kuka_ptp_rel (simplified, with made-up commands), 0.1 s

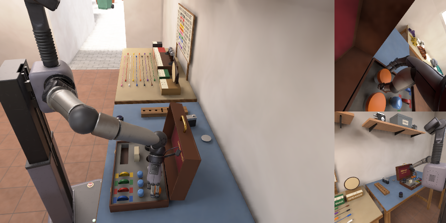R joints 131 72 16 91 75 81 -43, 373 -509 72, 1 2 -100, -49 -87 -2, 44, tips 12 11 105, 20 67 105, 5 67 105, -8 34 53. Torso joints 832. Base. Camera 195 -1010 803, 32 77 -56, 93 -36 4

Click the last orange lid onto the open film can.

PTP_REL {A1 0.38, A2 0.12, A3 -0.09, A4 0.04, A5 -0.05, A6 0.24, A7 -0.17}
GRIP(19.7)
SET_thumb({thumb_x 0.0, thumb_y 4.0, thumb_z 0.0})
SET_index({index_x 0.0, index_y -4.3, index_z 0.0})
SET_middle({middle_x 0.0, middle_y -4.3, middle_z 0.0})
